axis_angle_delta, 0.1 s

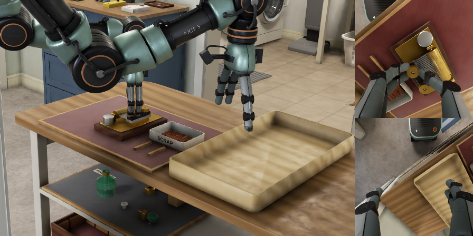R 564 -184 257, 0 1 -100, 0 100 1, 126, tips 0 -75 146, 12 74 147, -12 74 147. L 446 302 78, 0 0 -100, 4 100 0, 17, tips 0 18 145, 12 -16 146, -12 -17 146. Base. Camera 124 -1253 693, 26 89 -37, 96 -27 4

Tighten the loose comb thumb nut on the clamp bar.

right position: 0.0 0.0 0.0
left position: 0.1 0.0 0.0; rotation: 0.00 0.00 -1.00 27.1; gripper: 0.2; thumb: 0.0 -1.0 -0.4; index: 0.0 0.7 -0.2; middle: 0.0 0.9 -0.3
base: 0.0 0.0 0.0
